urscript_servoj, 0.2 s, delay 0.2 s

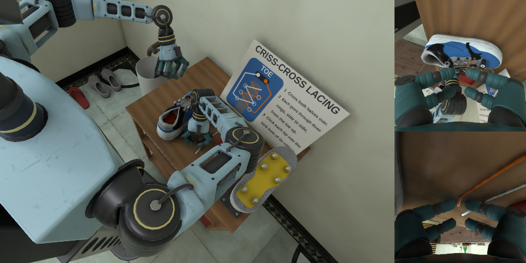R joints 70 16 -109 72 -88 88 -65, 380 -125 4, -42 -27 -87, 55 -83 0, 13, tips 19 -15 108, 19 15 108, -19 15 109, -19 -15 109. L joints 79 36 -92 80 -63 72 41, 484 78 164, -25 -50 -83, 96 0 -29, 14, tips 19 15 109, 19 -15 109, -19 -15 109, -19 15 109. Torso joints 717. Base. Camera 87 -280 820, 38 21 -90, 63 -77 9
servoj([1.2267, 0.2775, -1.9016, 1.2499, -1.5406, 1.5421, -1.1414]) # right
rq_move(224) # right
set_thumb([0.019, -0.015, 0.108]) # right
set_index([0.019, 0.015, 0.108]) # right
set_middle([-0.019, 0.015, 0.109]) # right
set_ring([-0.019, -0.015, 0.109]) # right
servoj([1.3863, 0.6367, -1.6024, 1.3966, -1.1044, 1.2592, 0.7086]) # left
rq_move(223) # left
set_thumb([0.019, 0.015, 0.109]) # left
set_index([0.019, -0.015, 0.109]) # left
set_middle([-0.019, -0.015, 0.109]) # left
set_ring([-0.019, 0.015, 0.109]) # left
set_torso([0.717])
set_base([0.000, 0.000, 0.0000])

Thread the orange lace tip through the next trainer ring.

servoj([1.2222, 0.2535, -1.8987, 1.2053, -1.5343, 1.5508, -1.1607]) # right
rq_move(242) # right
set_thumb([0.019, -0.011, 0.109]) # right
set_index([0.019, 0.011, 0.109]) # right
set_middle([-0.019, 0.010, 0.109]) # right
set_ring([-0.019, -0.010, 0.109]) # right
servoj([1.3866, 0.6330, -1.6018, 1.3899, -1.1028, 1.2623, 0.7064]) # left
rq_move(222) # left
set_index([0.019, -0.014, 0.109]) # left
set_base([0.000, 0.000, 0.0004])
